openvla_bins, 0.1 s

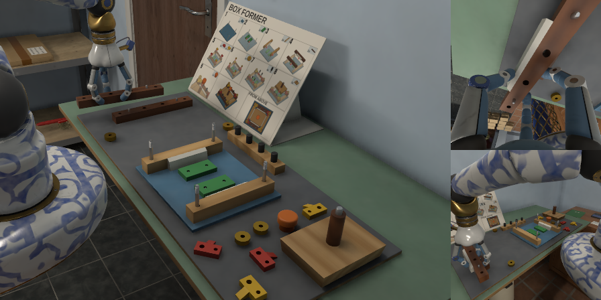R -312 -150 1275, -2 86 51, 44 47 -77, 50, tips 0 -29 147, 29 19 147, -30 19 147. Base. Camera 609, 3 -86 -51

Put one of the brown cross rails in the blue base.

136 132 114 128 141 136 63 128 128 128 128 128 128 128 128 128 128 128 128
